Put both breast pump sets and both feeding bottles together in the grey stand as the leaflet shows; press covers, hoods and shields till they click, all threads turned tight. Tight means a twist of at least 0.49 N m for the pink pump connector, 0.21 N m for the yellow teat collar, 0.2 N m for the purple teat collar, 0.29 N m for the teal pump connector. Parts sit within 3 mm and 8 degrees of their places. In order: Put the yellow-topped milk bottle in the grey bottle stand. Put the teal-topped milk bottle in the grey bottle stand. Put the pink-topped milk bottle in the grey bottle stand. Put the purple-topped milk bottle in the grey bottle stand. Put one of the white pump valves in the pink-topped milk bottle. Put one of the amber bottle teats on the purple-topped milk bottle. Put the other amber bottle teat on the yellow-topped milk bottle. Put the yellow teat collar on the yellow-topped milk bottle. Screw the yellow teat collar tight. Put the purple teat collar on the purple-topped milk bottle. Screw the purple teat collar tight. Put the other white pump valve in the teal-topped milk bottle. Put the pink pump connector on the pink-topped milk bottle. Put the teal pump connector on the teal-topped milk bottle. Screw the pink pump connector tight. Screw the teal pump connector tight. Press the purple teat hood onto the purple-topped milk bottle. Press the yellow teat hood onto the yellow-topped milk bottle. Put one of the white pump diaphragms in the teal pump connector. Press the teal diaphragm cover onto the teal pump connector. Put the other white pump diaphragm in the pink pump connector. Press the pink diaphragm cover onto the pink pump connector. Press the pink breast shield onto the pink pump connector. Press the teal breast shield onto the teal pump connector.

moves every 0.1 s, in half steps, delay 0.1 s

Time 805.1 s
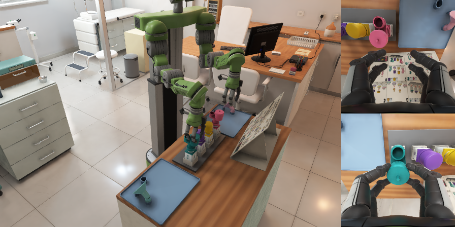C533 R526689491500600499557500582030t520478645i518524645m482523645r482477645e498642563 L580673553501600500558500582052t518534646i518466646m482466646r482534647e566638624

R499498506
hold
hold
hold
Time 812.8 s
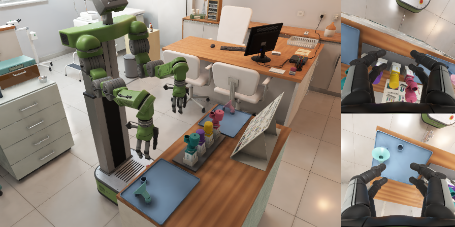C533 R471681456500600499528501596052t519466647i518534647m482534646r482466647e428635519 L508681546501600500529500596052t518534646i518466646m482466646r482534647e472647609

R499504498499502498500t500505499i500493499m500493499r500508498 L510502511t500494499i500508499m500508499r500492499
R498510491499504496500t500501500i500498500m500499500r500502500 L523504522499502498500t500499500i500501500m500501500r500498500
R497524481496508491500m500500501 L548510541499504496500i500500501e516506520
R496536468494514484500m500502501e494528490 L570516557498506493500t500502501i500498501m500497501e523508533
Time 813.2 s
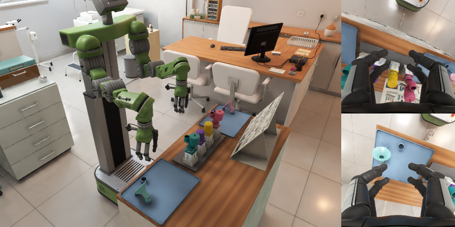C533 R471683454502600499530500595045t519469646i518530646m482531646r482470646e428637518 L512682549502600500530500596045t518531646i518470646m482470646r482530646e472647610

R495554455489522477500 L586518567496508491500r500502500
R496560443485530467500 L595520573497510489500
R494566443484532467500 L598522576497510489500
R495560445483528469500 L598522576495510486500
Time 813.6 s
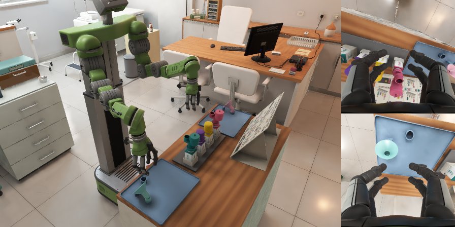C533 R471695443519598490546500589048t519468647i518532647m482532647r482468647e423648516 L531686563508600497536500593048t518532647i518468647m482467647r482532646e478651618

R497552454485522476500 L598522576493510486500e532526539
R497540464488518483500 L598522576495512486500
R498526477490512489500 L598520576493512486500
R497514487493506494500 L598520576493512486500
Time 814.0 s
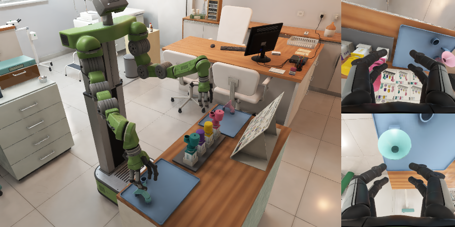C533 R471705433531592478559499580048t519468647i518532647m482532647r482468647e418661515 L552691578517598492543500590048t518532647i518468647m482467647r482532646e484657627

R499506496 L596522578493512486500
L597520576493512486500
L597522576493510486500
L598522576491510485500
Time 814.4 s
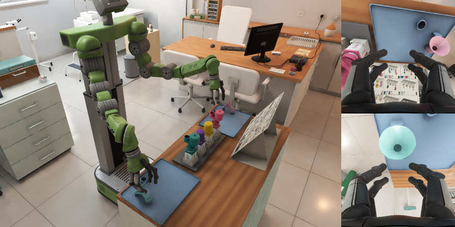C533 R471707431532592476561500579048t519468647i518532647m482532647r482468647e417662515 L574696594524596485551500586048t518532647i518468647m482467647r482532646e492662635

L598522576493510488500
L597520574492508490500
L585522565494506490500
L567526552496506491500
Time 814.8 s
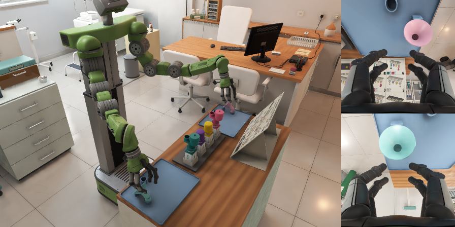C533 R471707432532592475561500580048t519468647i518532647m482532647r482468647e417662515 L595701609530593478557501582048t518532647i518468647m482467647r482532646e503662643

L543526535498504493500
L522522520
L508512508499500498500
hold
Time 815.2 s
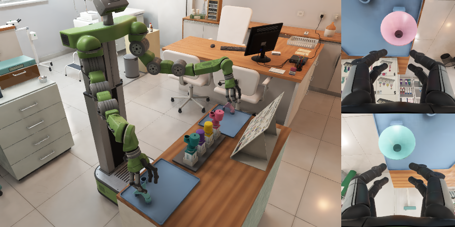C533 R471706432532592475561500580048t519468647i518532647m482532647r482468647e417662515 L604706616532592476559500581048t518532647i518468647m482467647r482532646e509662647

hold
hold
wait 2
R498498501 L496498499
R496498501
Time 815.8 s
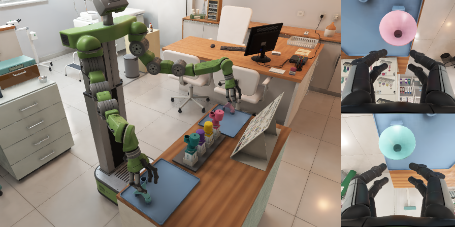C533 R471707432532592475561500580048t519468647i518532647m482532647r482468647e417662515 L604706616533591476559500581048t518532647i518468647m482467647r482532646e509662648

hold
hold
hold
R501504502 L498504501
R502510500499498498500 L500510502500498500500
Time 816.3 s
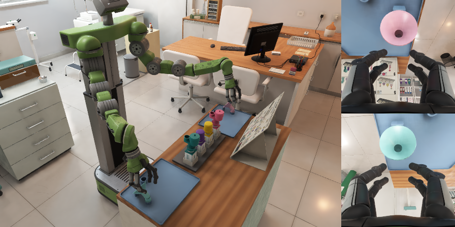C533 R471707431532592475561500579048t519468647i518532647m482532647r482468647e417662515 L604706615533591476559500581048t518532647i518468647m482467647r482532646e509662647

R502518500 L500520502
R502528500500498500500 L500528500
R502536500 L498536500
R500540502 L498540501
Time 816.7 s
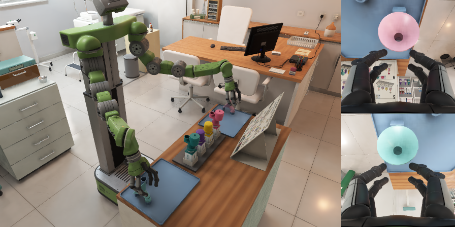C533 R472712431533591476560500580048t519468647i518532647m482532647r482468647e417663515 L604712615533592477558500581048t518532647i518468647m482467647r482532646e509664647

R497540503 L497540503
R497536503 L497536503
R497524503 L498526501
R497516503 L498518501
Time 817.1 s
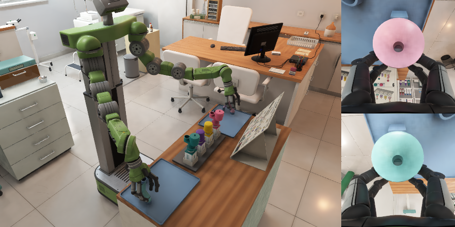C533 R472720431533591476560500580048t519468647i518532647m482532647r482468647e417666515 L604720615533592476558500581048t518532647i518468647m482467647r482532646e508667647

hold
R498500501
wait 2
Rt500503500i500497500m500497500r500503500 Lt500497500i500503500m500503500r500497500
Rt500508500i500492500m500491500r500509500 Lt500491500i500509500m500509500r500492500
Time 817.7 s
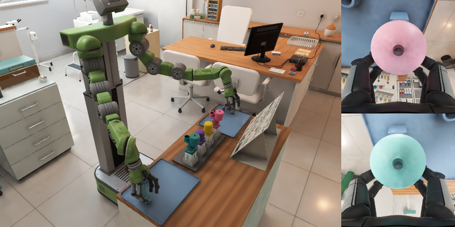C533 R472722431533591476560500580048t519468647i518532647m482532647r482468647e417667516 L604722615533591476558500581048t518532647i518468647m482467647r482532646e508668647

Rt500512500i500488500m500487500r500513500 Lt500487500i500512500m500513500r500488500
Rt500512500i500488500m500487500r500513500 Lt500487500i500512500m500513500r500488500
Rt500512500i500488500m500487500r500513500 Lt500487500i500513500m500513500r500488500
Rt500504499i500494498m500493498r500507498 Lt500494500i500506500m500506500r500490500
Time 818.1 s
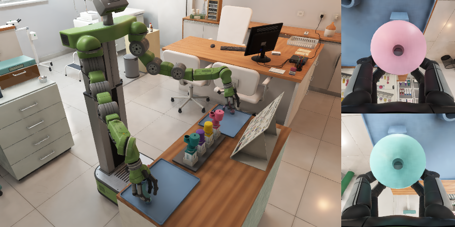C533 R472722431533591476560500580024t519480647i518520647m482520647r482481647e417667516 L604722615533591476558500581023t518519647i518480647m482480647r482521647e508668647

Rt500514494i500479491m500480491r500520491 Lt500500499i500500499m500506499r500495500
Rt500525486i500463478m500467479r500533479 L498500501500498500500t500495498i500506498m500503499r500499499
Rt500533481i500456471m500462473r500538473 Lt500483493i500523490m500519491r500484492
Rt500531482m500470478r500530478 Lt500471486i500539479m500533480r500469481
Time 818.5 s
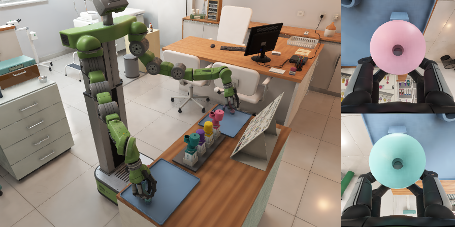C533 R472722431533591476560500580018t519483646i518518646m482505641r482495641e417667516 L604722615533592477558500582022t518518647i518480647m482487646r482514646e508668647

R499496504t500532482i500455471m500469478r500531478 L498496501t500464478i500549467m500540470r500460471
R502484509 L496484499t500465479m500533475r500466476
R510472519 L491468494m500532476
R525456541 L475446475r500467477
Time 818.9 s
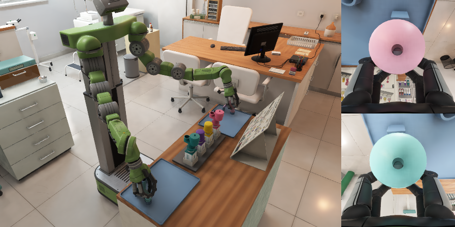C533 R472720431533591475560500580018t519484645i518517646m482505641r482496641e417667516 L604720615533592477558500582018t518515646i518481647m482496642r482505642e508668647

R539444565 L460432453
R552438581e514508520 L446432435e475484467
R560438589502498500500e534512535 L435438420
R562440592 L429442412501500502500
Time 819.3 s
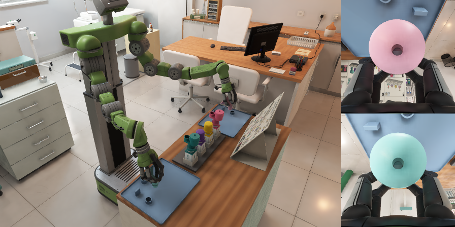C533 R481708445533591476559500580018t519484645i518517646m482505641r482496641e420670523 L595707604534591477557500582018t518515646i518481647m482496642r482505642e503667643

R563442594503500503500 L428444410
R564438592 L430440410501500502500
R564438592504498501500 L430440410
R563438594504498501500 L430440410501500504500
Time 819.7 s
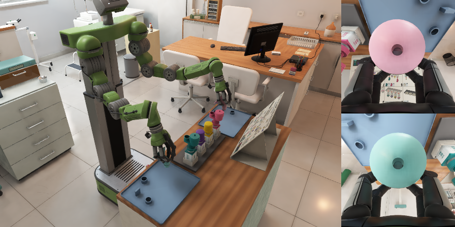C533 R495696464532592476559500581018t519484645i518517646m482505641r482496641e427671531 L581695585533592478557499582018t518515646i518481647m482496642r482505642e496665634

R561436594 L429440412
R561440594501498502500e527480517 L429442412e479458451
R560440591 L431444415
R554446581 L438448425
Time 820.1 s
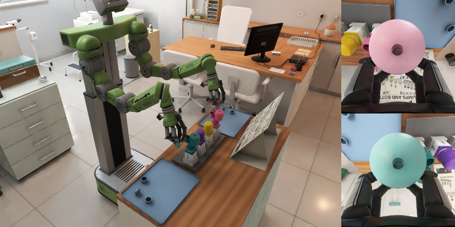C533 R508684484532592478558500582018t519484645i518517646m482505641r482496641e436667538 L566683566531592478557500582018t518515646i518481647m482496642r482505642e492658624

R543454566502500500500 L450456438500502502500
R529470549 L463470458
R517480529 L477480476500500502500
R507490514502498500500 L488490489
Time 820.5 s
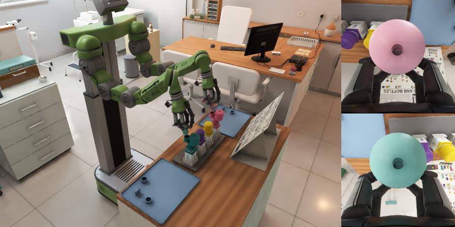C533 R517676496531593478558500581018t519484645i518517646m482505641r482496641e443661544 L557675553530593478558500582018t518515646i518481647m482496642r482505642e488651616

hold
hold
hold
hold
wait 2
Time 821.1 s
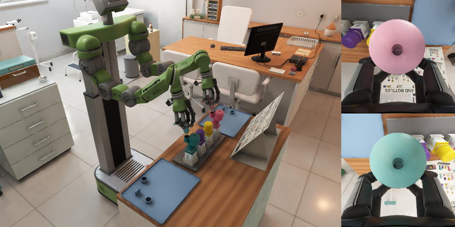C533 R517675497531593479557499582018t519484645i518517646m482505641r482496641e444660544 L556674552530593478557501582018t518515646i518481647m482496642r482505642e488650615

L497500503
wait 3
R500500502 L500500502
R501504502500502502500 L504504501500500502500
R504510501501502502500 L506510500497500503500
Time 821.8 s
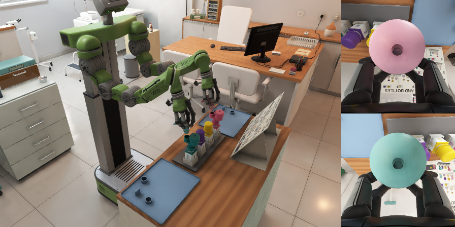C533 R517675497531593480557499582018t519484645i518517646m482505641r482496641e444660544 L556675553530593478557501582018t518515646i518481647m482496642r482505642e488651616

R504516501 L506516500497500503500
R502522500 L504520499498500501500
R501522502 L502520500498502501500
R500518502500500500500 L500518502
